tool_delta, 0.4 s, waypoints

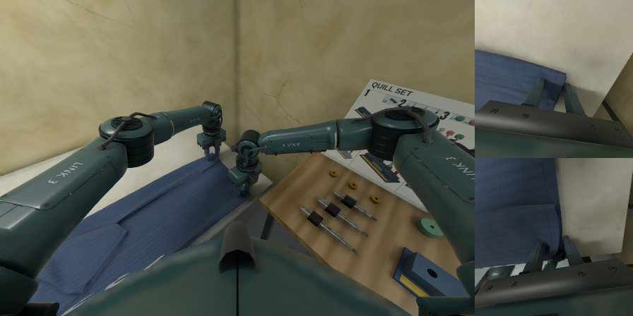R 18 492 318, -8 99 -7, 76 11 64, 37. L -110 492 493, -8 99 -7, 75 11 65, 38. Base. Head 0 46. Camera 1307, 0 72 70, 100 0 0

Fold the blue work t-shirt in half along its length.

R500493503501499500488 L500493504501500500488 B500500500 E500500
